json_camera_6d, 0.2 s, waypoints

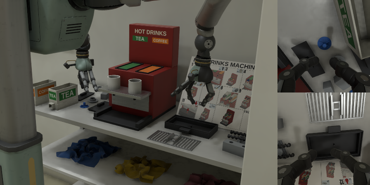R 235 35 1324, -5 95 31, -84 -21 50, 25, tips 0 -22 145, 23 103 129, 0 21 146, -23 103 129. L -266 -29 1638, 0 95 31, -49 -27 83, 19, tips 0 20 144, 23 -101 130, 0 -16 145, -23 -98 133. Base. Camera 576, 2 -95 -30
{"right": {"position": [0.235, 0.035, 1.324], "rotation": [-0.536, 0.233, -0.812, -0.843, -0.207, 0.497], "gripper": 0.025, "thumb": [0.000, -0.022, 0.145], "index": [0.023, 0.103, 0.129], "middle": [0.000, 0.021, 0.146], "ring": [-0.023, 0.103, 0.129]}, "left": {"position": [-0.266, -0.029, 1.638], "rotation": [-0.873, 0.149, -0.465, -0.488, -0.271, 0.830], "gripper": 0.019, "thumb": [0.000, 0.020, 0.144], "index": [0.023, -0.101, 0.130], "middle": [0.000, -0.016, 0.145], "ring": [-0.023, -0.098, 0.133]}, "base": [0.000, 0.000, 0.000]}

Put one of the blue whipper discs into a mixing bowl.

{"right": {"position": [0.235, 0.034, 1.323], "rotation": [-0.536, 0.233, -0.811, -0.843, -0.207, 0.497], "gripper": 0.025, "thumb": [0.000, -0.022, 0.145], "index": [0.023, 0.103, 0.129], "middle": [0.000, 0.021, 0.146], "ring": [-0.023, 0.103, 0.129]}, "left": {"position": [-0.268, 0.003, 1.649], "rotation": [-0.880, 0.138, -0.455, -0.475, -0.268, 0.838], "gripper": 0.023, "thumb": [0.000, 0.021, 0.145], "index": [0.023, -0.102, 0.129], "middle": [0.000, -0.020, 0.147], "ring": [-0.023, -0.101, 0.130]}, "base": [0.000, 0.000, 0.000]}
